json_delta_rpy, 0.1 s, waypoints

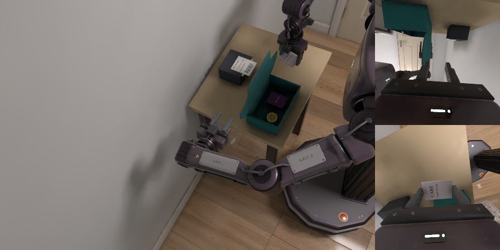R 349 -226 953, 1 0 -100, -90 44 0, 73. L 519 138 1006, -20 -96 -17, 98 -21 0, 40. Base. Camera 271 695 2184, 28 -37 -88, -93 -33 -16

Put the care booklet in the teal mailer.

{"right": {"position": {"x": -14.1, "y": 101.0, "z": 0.0}, "rotation": {"roll": 0.5, "pitch": 0.0, "yaw": 6.0}, "grip": 0.64}, "left": {"position": {"x": 0.5, "y": -0.1, "z": 0.1}, "rotation": {"roll": -0.1, "pitch": 0.4, "yaw": 0.2}}, "base": {"forward": -0.3, "left": -0.3, "turn_left": 0.0}}
